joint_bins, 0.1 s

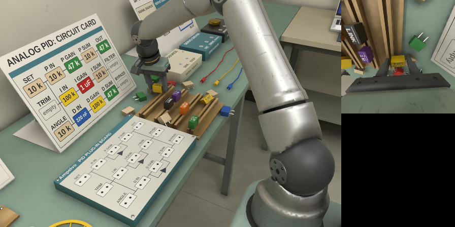R joints 40 44 21 84 -36 56 -101, 557 -327 14, -6 -26 -96, 99 9 -9, 48. Torso joints 454. Camera 51 510 587, 39 -72 -58, -88 -48 0

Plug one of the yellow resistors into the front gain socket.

128 128 128 128 128 128 128 18 128
